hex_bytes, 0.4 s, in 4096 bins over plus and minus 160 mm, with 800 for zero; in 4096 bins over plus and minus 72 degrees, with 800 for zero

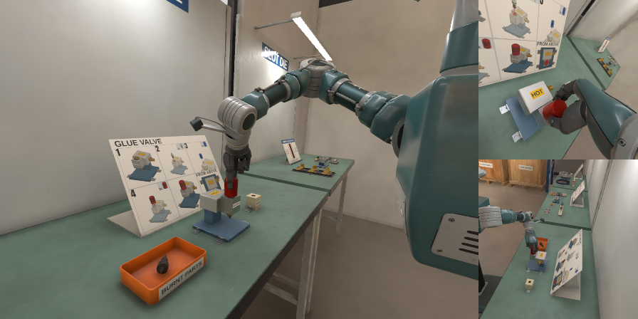R -17 184 619, -1 100 0, 4 0 100, 31, tips 15 23 124, 24 68 125, 7 70 125, -10 43 56, -22 42 51. Base. Camera 339, 1 18 98, 100 -5 0

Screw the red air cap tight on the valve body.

7F57F88057FD7FEA62D57800800800800800800800800800800800800800800800800800800
